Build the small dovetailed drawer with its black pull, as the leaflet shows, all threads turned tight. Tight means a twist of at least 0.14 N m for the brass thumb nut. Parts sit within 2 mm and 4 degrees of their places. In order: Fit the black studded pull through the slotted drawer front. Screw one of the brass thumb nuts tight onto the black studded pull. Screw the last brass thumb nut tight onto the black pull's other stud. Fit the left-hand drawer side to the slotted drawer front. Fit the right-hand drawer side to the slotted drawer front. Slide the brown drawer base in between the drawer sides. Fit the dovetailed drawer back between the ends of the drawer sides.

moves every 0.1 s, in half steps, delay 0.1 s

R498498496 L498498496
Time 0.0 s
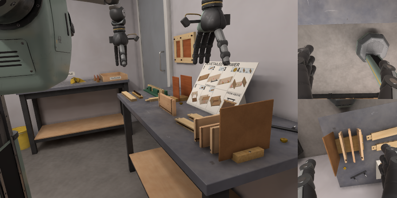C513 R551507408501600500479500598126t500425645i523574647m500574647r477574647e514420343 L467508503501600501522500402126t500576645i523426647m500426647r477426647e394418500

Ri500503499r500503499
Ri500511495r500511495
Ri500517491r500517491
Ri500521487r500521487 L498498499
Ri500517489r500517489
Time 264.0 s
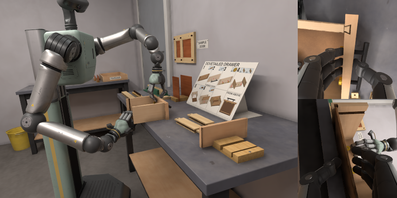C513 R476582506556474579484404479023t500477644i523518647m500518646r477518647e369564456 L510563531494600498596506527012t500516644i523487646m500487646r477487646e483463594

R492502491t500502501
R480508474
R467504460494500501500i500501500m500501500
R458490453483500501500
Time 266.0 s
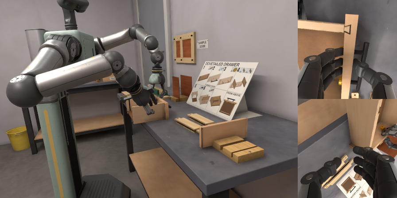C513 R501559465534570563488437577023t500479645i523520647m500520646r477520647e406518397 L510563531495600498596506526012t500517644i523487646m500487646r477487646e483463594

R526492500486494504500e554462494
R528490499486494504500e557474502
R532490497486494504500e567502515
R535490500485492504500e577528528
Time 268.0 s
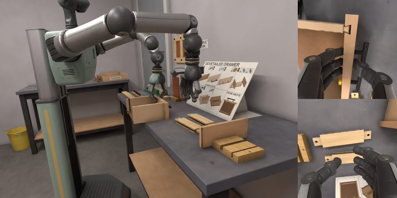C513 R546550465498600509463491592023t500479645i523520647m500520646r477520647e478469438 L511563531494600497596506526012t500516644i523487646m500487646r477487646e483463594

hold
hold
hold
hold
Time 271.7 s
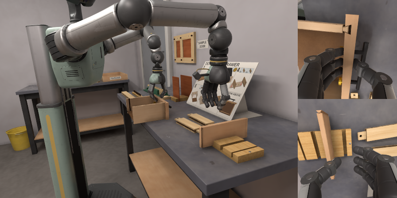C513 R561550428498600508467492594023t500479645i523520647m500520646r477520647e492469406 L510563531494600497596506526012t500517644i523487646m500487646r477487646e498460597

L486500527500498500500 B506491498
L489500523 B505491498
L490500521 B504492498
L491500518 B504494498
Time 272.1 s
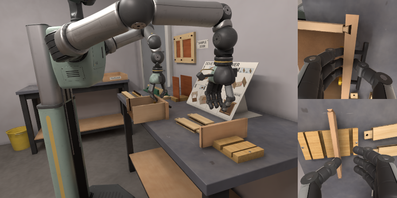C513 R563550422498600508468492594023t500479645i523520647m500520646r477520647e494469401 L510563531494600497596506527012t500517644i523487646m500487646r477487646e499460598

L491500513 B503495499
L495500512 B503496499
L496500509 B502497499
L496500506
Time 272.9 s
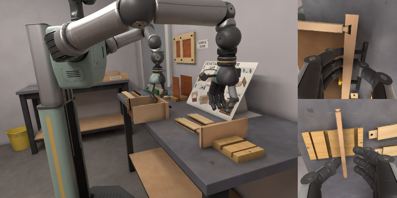C513 R564550419498600508469492595023t500479645i523520647m500520646r477520647e495469398 L510563531494600497596506526012t500517644i523487646m500487646r477487646e499461598

R496538493497500499500e502500504
R496536496i500499500m500499500r500499500e502500504
R496534497
R498532496
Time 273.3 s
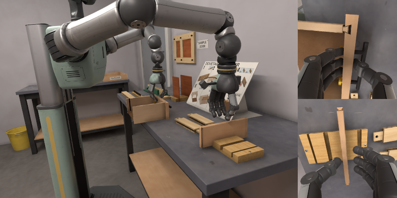C513 R564557417498600506469493595023t500479645i523520647m500520646r477520647e495469397 L510563531494600497596506526012t500517644i523487646m500487646r477487646e499461598

R498530496
R497526499
R496514502
hold
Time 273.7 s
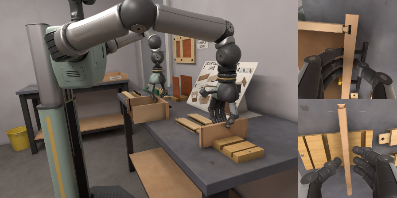C513 R564564417498600506469493595023t500479645i523519647m500519646r477519647e495472397 L510563531494600498596506526012t500517644i523487646m500487646r477487646e499461598

R497498504
Rt500503500i500498500m500499500r500497500
Rt500506500i500495500m500496500r500494500 Lr500512495
hold
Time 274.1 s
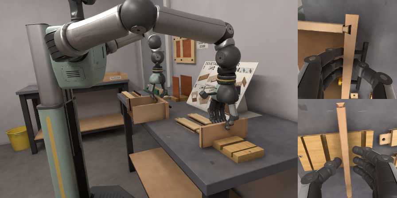C513 R564565417498600506468493595021t500480645i523518647m500519646r477518647e495473397 L510563531494600498596506526012t500517644i523487646m500487646r477487646e499461598

Rt500506500i500495500m500496500r500494500
Rt500506500i500495500m500495500r500495500
Ri500495500
Rt500500499m500495500r500499499
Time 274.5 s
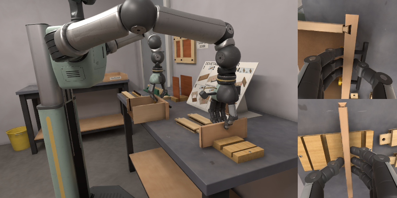C513 R564565417498600506468493595010t500485646i523513647m500514646r477512647e495473397 L510563531494600498596506526012t500517644i523487646m500487646r477487646e499461598

Rt500506497i500497499m500499499r500495498
Rt500515493i500494497m500495498r500491497
Rt500522489i500491495m500493496r500489495
Rm500492497
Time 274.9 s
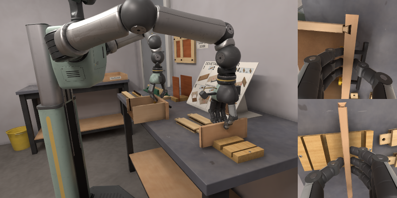C513 R564565417498600506468493595008t500486645i523512647m500512646r477511647e495473397 L510563531494600498596506526012t500517644i523487646m500487646r477487646e499461598

Rt500520490i500490496r500488495
Rt500521490i500489496m500491497r500487495
Rt500522489m500490496
Ri500488495r500486494
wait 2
R497496499
R499496498
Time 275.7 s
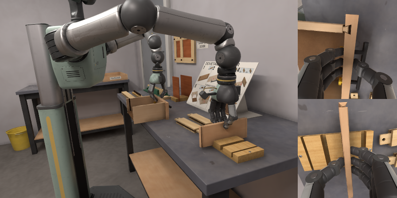C513 R564565417498600506468493595006t500488644i523512646m500512646r477511647e495473397 L510563531494600498596506526012t500517644i523487646m500487646r477487646e499461598

hold
R498496501t500521490r500487495
hold
hold
E508500
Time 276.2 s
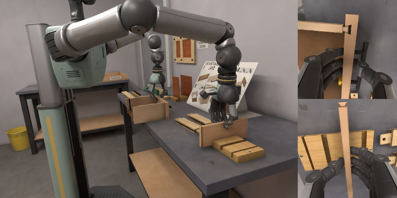C513 R564565416498600506468493595006t500487645i523512646m500512646r477511647e495473397 L510563531494600498596506526012t500517644i523487646m500487646r477487646e499461598

E531500
E564500
E596500
E617500
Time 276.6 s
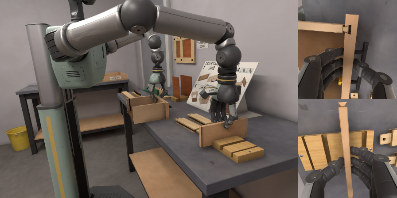C513 R564565416498600506468493595006t500487645i523512646m500512646r477511647e495472397 L510563531494600498596506526012t500517644i523487646m500487646r477487646e499461598

E623500
E611500
L498498502 E583500
hold
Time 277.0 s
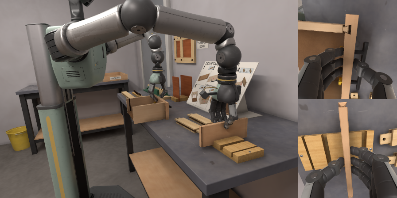C513 R564564416498600506468493595006t500487645i523512646m500512646r477511647e495472397 L510563531494600498596506526012t500517644i523487646m500487646r477487646e499461598

hold
hold
hold
hold
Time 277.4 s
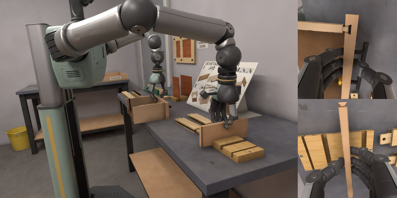C513 R564565416498600506468493595006t500487645i523512646m500512646r477511647e495472397 L510563532494600498596506526012t500517644i523487646m500487646r477487646e499460598

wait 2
R496480501
R492462506500498500500t500520490i500489495m500491496
R475458526500488500500e490468497
R451466547498478499500t500519491i500489496e483462488
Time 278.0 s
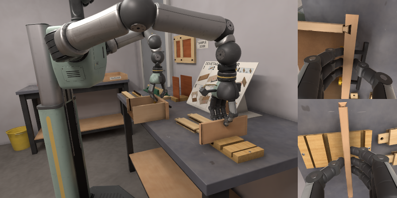C513 R564561417498600507468493594006t500487645i523512646m500512646r477511647e495471397 L510563532494600498596506526012t500517644i523487646m500487646r477487646e499460598

R431468566498470499500e480462485
R418468579500462500500e480468485
R413468581500460500500e483468493
R411468583500460500500e484456503
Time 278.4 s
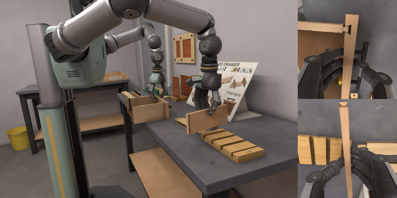C513 R551554430498600505448494585006t500487645i523512646m500512646r477511647e489462392 L510563532494600498596506526012t500517644i523487646m500487646r477487646e499460598

R409466580500464500500e489458509
R408464578499466502500e493468510
R409464576499466502500t500518491m500492497r500488495e498474514
R406466577499466502500e500474519
